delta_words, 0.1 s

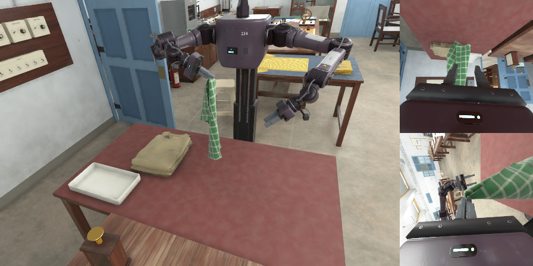R 25 383 1035, 81 47 -35, -43 88 18, 2. L 269 579 936, -77 63 7, -16 -9 -98, 40. Base. Camera 932, -4 55 83, 100 7 0

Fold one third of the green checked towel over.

R right 1 down 1 away 3 ccw 3 close 2 L left 2 down 3 near 1 tipaway 3 cw 1 tipleft 2 B500500500
